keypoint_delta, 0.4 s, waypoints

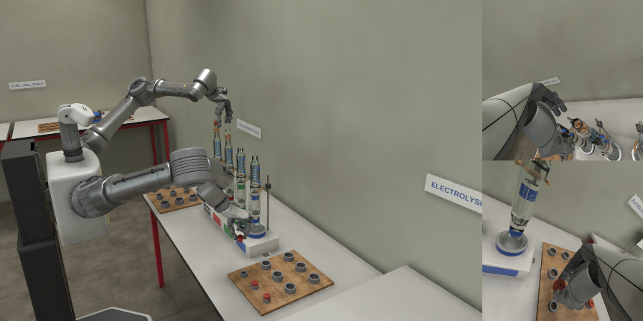R -20 769 1236, 1 100 0, 100 -1 4, 9, tips 15 32 134, 17 66 136, 7 49 67, -11 47 60. L -87 419 1632, 1 100 0, -44 1 -90, 54, tips 13 -15 134, 26 -85 135, 7 -86 135, -11 -43 68. Base. Camera 924, -1 35 94, 100 2 0

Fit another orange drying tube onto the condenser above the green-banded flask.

R480415583508499499489499504t503519494i503482494m500500500r500499500 L373508561496499489500500507t499504500i500495500m500496500r500500503 B500500500
